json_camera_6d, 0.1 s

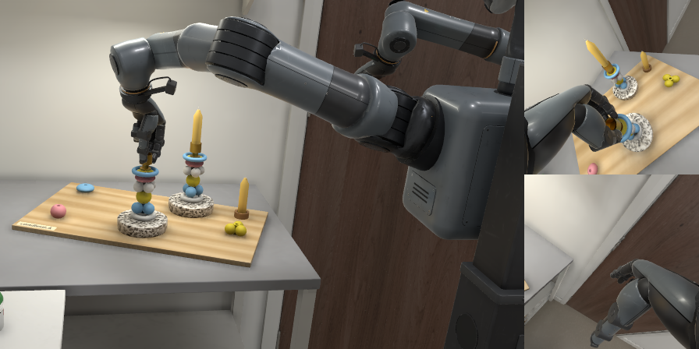R 239 -158 1507, -11 94 31, -22 -33 92, 96, tips 17 -13 122, 29 106 123, 6 107 125, -18 107 121. L -246 -40 1330, -14 98 11, -20 8 -98, 21, tips 17 -27 123, 25 -64 124, 6 -65 124, -13 -42 58. Base. Camera 1382, 11 -94 -31
{"right": {"position": [0.239, -0.158, 1.507], "rotation": [-0.968, -0.031, -0.247, -0.224, -0.326, 0.918], "gripper": 0.096, "thumb": [0.017, -0.013, 0.122], "index": [0.029, 0.106, 0.123], "middle": [0.006, 0.107, 0.125], "ring": [-0.018, 0.107, 0.121]}, "left": {"position": [-0.246, -0.040, 1.330], "rotation": [0.970, 0.162, -0.182, -0.197, 0.083, -0.977], "gripper": 0.021, "thumb": [0.017, -0.027, 0.123], "index": [0.025, -0.064, 0.124], "middle": [0.006, -0.065, 0.124], "ring": [-0.013, -0.042, 0.058]}, "base": [0.000, 0.000, 0.000]}

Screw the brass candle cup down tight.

{"right": {"position": [0.239, -0.158, 1.507], "rotation": [-0.968, -0.030, -0.247, -0.224, -0.327, 0.918], "gripper": 0.096, "thumb": [0.017, -0.013, 0.122], "index": [0.029, 0.106, 0.124], "middle": [0.006, 0.107, 0.125], "ring": [-0.018, 0.107, 0.121]}, "left": {"position": [-0.247, -0.038, 1.329], "rotation": [0.747, 0.267, -0.609, -0.625, -0.029, -0.780], "gripper": 0.006, "thumb": [0.017, -0.036, 0.121], "index": [0.024, -0.058, 0.123], "middle": [0.006, -0.060, 0.123], "ring": [-0.013, -0.043, 0.056]}, "base": [0.000, 0.000, 0.000]}
